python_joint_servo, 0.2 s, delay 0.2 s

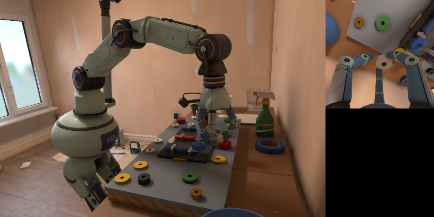R joints 20 50 50 4 72 -111, 612 -226 947, 0 1 -100, 0 100 1, 39, tips 0 -25 145, 25 12 145, -27 13 146. Torso joints 263. Base. Camera 713 -818 1196, -39 88 -25, 92 38 -8
arm.servo_j([0.352, 0.879, 0.873, 0.062, 1.249, -1.938])
arm.gripper.move(0.039)
arm.move_thumb(0.000, -0.025, 0.145)
arm.move_index(0.025, 0.012, 0.145)
arm.move_middle(-0.027, 0.013, 0.146)
torso.move(0.263)
base.move(0.000, 0.000, 0.000)

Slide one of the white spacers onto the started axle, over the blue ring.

arm.servo_j([0.299, 0.622, 1.191, 0.055, 1.190, -1.887])
arm.gripper.move(0.024)
arm.move_index(0.019, 0.011, 0.144)
arm.move_middle(-0.021, 0.012, 0.145)
